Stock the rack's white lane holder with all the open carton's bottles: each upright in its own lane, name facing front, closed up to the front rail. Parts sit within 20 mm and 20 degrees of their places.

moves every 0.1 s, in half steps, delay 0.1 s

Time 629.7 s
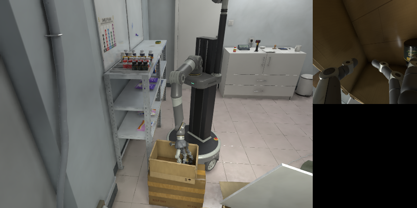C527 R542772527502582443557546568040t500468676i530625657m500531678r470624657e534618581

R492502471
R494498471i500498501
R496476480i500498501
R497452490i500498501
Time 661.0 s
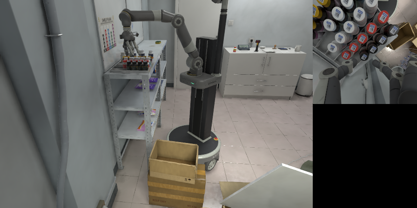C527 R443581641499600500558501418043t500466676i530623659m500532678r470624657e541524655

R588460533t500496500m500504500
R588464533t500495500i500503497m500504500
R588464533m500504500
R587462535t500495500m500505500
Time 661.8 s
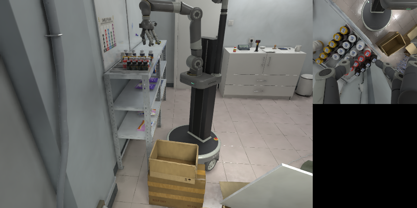C527 R481564655498600500558501418061t500457676i530622659m500541678r470624657e578515667

R549482520t500497500
R525490510
hold
hold
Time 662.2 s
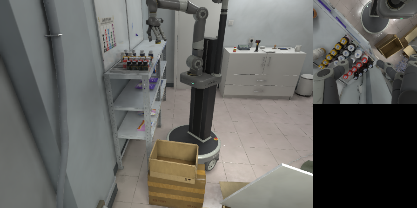C527 R492560660499600500557501418069t500453676i530622659m500545678r470624657e588515671

hold
hold
hold
hold
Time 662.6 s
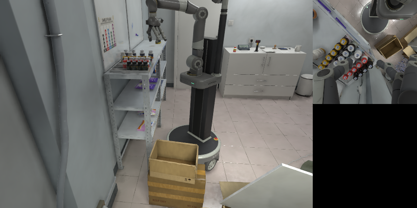C527 R492560660500600500558500418069t500453676i530622659m500545678r470624657e587515670

hold
hold
hold
hold
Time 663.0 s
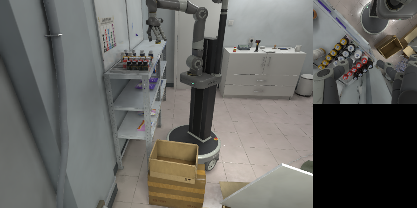C527 R492560660500600500557500418069t500453676i530622659m500545678r470624657e587515670

hold
hold
hold
hold
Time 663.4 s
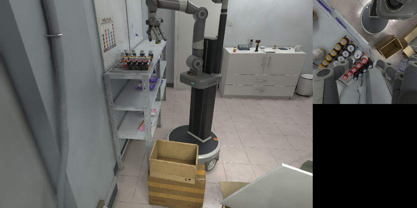C527 R492560660500600500557500418069t500453676i530622659m500545678r470624657e587515670

done
